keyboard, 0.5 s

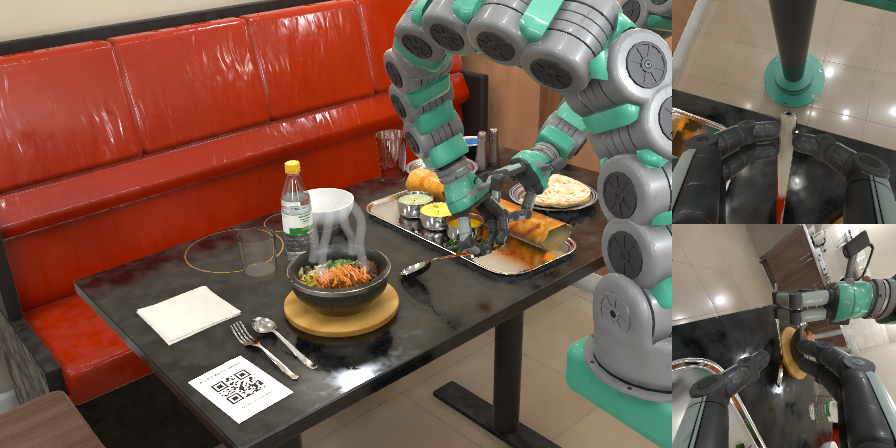R 279 565 1298, -66 36 -66, -52 -85 6, 30, tips 0 -24 145, 12 23 147, -12 23 147. L 243 594 1180, 41 89 -21, -63 11 -77, 11, tips 0 17 129, 12 -12 131, -12 -12 131. Camera 711, -3 41 91, 100 7 0

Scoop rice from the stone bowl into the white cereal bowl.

R> a42 f27 s40 L> a8 r1 s9 e3 x11
